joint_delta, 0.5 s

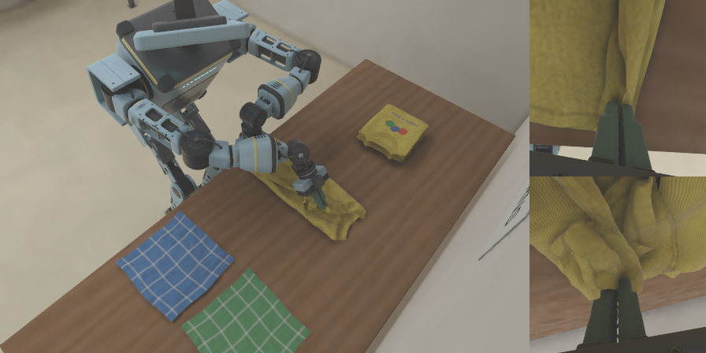R joints 115 -1 -87 51 48 -65 -115, 757 2 835, 64 -1 -77, 7 100 5, 4. L joints 120 17 -94 108 -98 79 90, 437 -18 806, 5 -14 -99, -3 -99 14, 2. Torso joints 319. Base. Camera 1061 -679 1903, -39 47 -79, 74 67 4

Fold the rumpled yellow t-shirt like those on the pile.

R526575520590517462490501 L509474512483513511506498 B500500500
